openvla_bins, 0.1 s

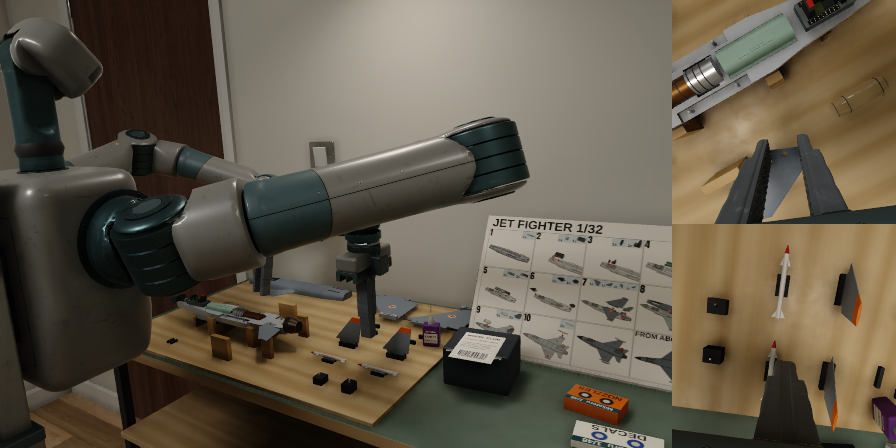R 64 211 1064, 6 98 20, 58 -20 79, 0. L -191 166 1378, -7 99 12, -56 -14 82, 29. Base. Camera 1315, -6 -98 -20

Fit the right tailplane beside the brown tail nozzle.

128 128 128 128 128 128 0 135 127 112 127 118 125 53 128 128 128
